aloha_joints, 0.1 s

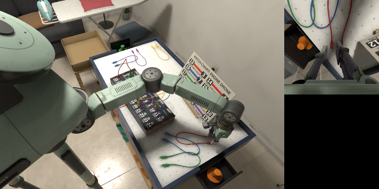R joints 14 95 88 71 86 93 148, 629 -476 829, 0 0 -100, 80 60 0, 26. Torso joints 605. Base. Camera 103 -459 1660, 47 41 -78, 66 -75 0
[0.244, 1.654, 1.544, 1.245, 1.499, 1.623, 2.575, 0.21, 0.605, 0.000, 0.000, 0.000]

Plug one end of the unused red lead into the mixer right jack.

[0.244, 1.646, 1.551, 1.246, 1.504, 1.615, 2.575, 0.21, 0.605, 0.000, 0.000, 0.000]
